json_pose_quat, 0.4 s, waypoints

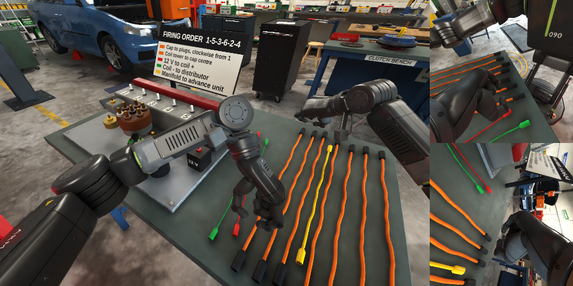R 703 -340 87, 46 -35 -82, 60 80 -1, 8, tips 17 31 106, 18 63 108, 6 43 74, -10 41 66, -21 39 59. L 348 -75 83, -37 24 -90, 54 84 1, 8, tips 17 -31 106, 18 -63 108, 6 -43 74, -10 -40 66, -22 -39 60. Base. Head 0 30. Camera 175 -3 443, 76 0 -65, 0 -100 0
{"right": {"position": [0.703, -0.340, 0.087], "rotation": [0.286, 0.297, 0.905, -0.101], "gripper": 0.008, "thumb": [0.017, 0.031, 0.106], "index": [0.018, 0.063, 0.108], "middle": [0.006, 0.043, 0.074], "ring": [-0.010, 0.041, 0.066], "little": [-0.021, 0.039, 0.059]}, "left": {"position": [0.348, -0.075, 0.083], "rotation": [0.216, -0.271, -0.936, -0.067], "gripper": 0.008, "thumb": [0.017, -0.031, 0.106], "index": [0.018, -0.063, 0.108], "middle": [0.006, -0.043, 0.074], "ring": [-0.010, -0.040, 0.066], "little": [-0.022, -0.039, 0.060]}, "base": [0.000, 0.000, 0.000], "head": [-0.002, 0.523]}

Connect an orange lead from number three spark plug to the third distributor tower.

{"right": {"position": [0.737, -0.348, 0.035], "rotation": [0.293, 0.262, 0.909, -0.136], "gripper": 0.007, "middle": [0.006, 0.044, 0.074], "little": [-0.021, 0.040, 0.059]}, "left": {"position": [0.329, -0.067, 0.032], "rotation": [0.212, -0.283, -0.932, -0.084], "middle": [0.006, -0.044, 0.074], "ring": [-0.009, -0.041, 0.066], "little": [-0.021, -0.039, 0.060]}, "head": [-0.004, 0.525]}
